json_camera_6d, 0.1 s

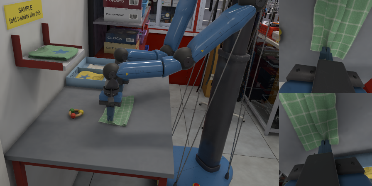R -110 6 1353, -7 90 44, -99 -10 5, 2. L -133 111 1130, -7 90 43, 99 11 -5, 2. Base. Camera 1443, 7 -90 -43
{"right": {"position": [-0.110, 0.006, 1.353], "rotation": [-0.093, 0.429, -0.899, -0.993, -0.103, 0.053], "gripper": 0.002}, "left": {"position": [-0.133, 0.111, 1.130], "rotation": [0.091, -0.426, 0.900, 0.993, 0.106, -0.050], "gripper": 0.002}, "base": [0.000, 0.000, 0.000]}

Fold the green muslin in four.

{"right": {"position": [-0.107, 0.011, 1.355], "rotation": [-0.093, 0.428, -0.899, -0.993, -0.100, 0.055], "gripper": 0.000}, "left": {"position": [-0.130, 0.118, 1.133], "rotation": [0.091, -0.426, 0.900, 0.993, 0.104, -0.051], "gripper": 0.000}, "base": [0.000, 0.000, 0.000]}
